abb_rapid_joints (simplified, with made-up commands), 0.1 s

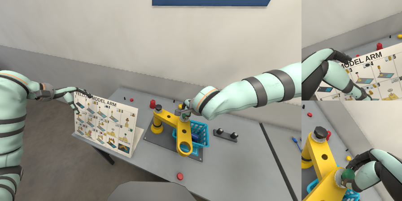R joints 116 65 -109 138 83 -81 133, 403 -146 261, -1 1 -100, 100 -9 -1, 21, tips 13 23 104, 20 55 105, 5 57 105. L joints 23 49 20 122 114 -121 75, 419 309 309, -3 -42 -91, -100 9 0, 81, tips 13 10 103, 18 -89 104, 3 -90 105. Torso joints 299. Base. Head 2 40. Camera 114 3 631, 72 2 -70, 3 -100 0
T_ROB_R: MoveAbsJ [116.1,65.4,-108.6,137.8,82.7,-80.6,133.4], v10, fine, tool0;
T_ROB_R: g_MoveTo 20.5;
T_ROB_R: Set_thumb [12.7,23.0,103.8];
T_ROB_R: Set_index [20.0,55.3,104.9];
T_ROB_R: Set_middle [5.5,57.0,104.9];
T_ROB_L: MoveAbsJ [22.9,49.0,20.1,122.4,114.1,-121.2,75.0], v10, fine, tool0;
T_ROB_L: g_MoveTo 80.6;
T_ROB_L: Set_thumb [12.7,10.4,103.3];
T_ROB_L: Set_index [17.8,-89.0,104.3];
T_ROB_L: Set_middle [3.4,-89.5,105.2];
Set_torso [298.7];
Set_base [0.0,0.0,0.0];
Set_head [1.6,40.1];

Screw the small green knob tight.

T_ROB_R: MoveAbsJ [122.0,56.1,-112.3,133.7,96.6,-90.5,156.7], v400, fine, tool0;
T_ROB_R: g_MoveTo 5.4;
T_ROB_R: Set_thumb [14.8,36.0,99.8];
T_ROB_R: Set_index [19.0,49.3,102.9];
T_ROB_R: Set_middle [5.5,49.0,101.9];
Set_base [0.0,-0.1,0.0];
